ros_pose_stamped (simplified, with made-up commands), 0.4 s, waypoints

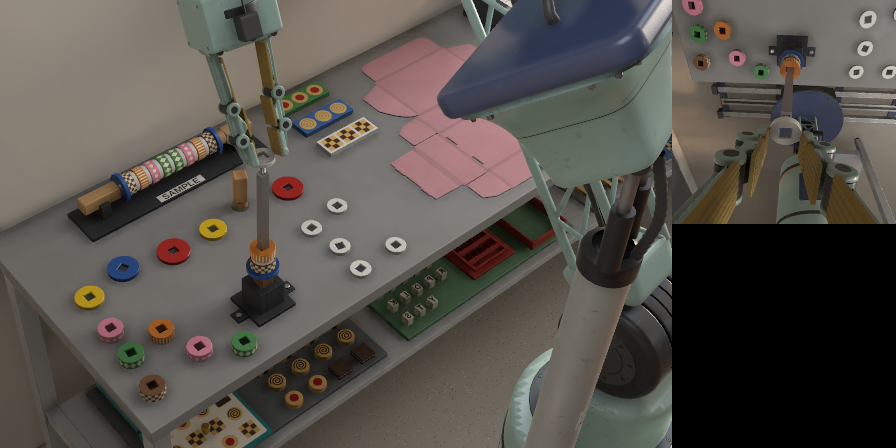R 621 113 360, -43 5 -90, -11 -99 0, 37. Base. Camera -367 886 1463, 51 -48 -71, -65 -76 4
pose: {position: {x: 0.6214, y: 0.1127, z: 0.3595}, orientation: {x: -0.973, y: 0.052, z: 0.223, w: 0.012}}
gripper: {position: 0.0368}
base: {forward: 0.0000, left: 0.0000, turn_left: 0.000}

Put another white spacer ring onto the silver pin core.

pose: {position: {x: 0.6204, y: 0.1130, z: 0.2396}, orientation: {x: -0.973, y: 0.052, z: 0.224, w: 0.012}}
gripper: {position: 0.0310}
base: {forward: 0.0000, left: -0.0002, turn_left: 0.000}
